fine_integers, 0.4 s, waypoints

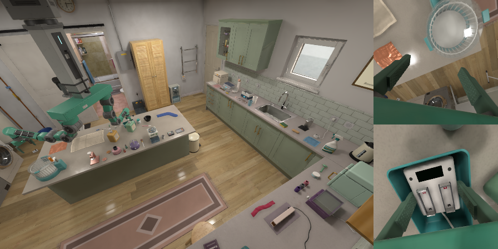R 102 -581 888, 0 0 -100, -77 64 0, 84. L 623 395 1216, 0 0 -100, 0 100 0, 104. Base. Camera -1308 943 2287, 22 -75 -63, -97 -25 -4
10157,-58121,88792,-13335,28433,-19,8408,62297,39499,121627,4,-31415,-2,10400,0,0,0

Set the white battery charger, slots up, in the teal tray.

10160,-58170,88479,-13332,28444,-32,7199,62302,39468,121611,11,-31415,4,10400,-13,-15,-1
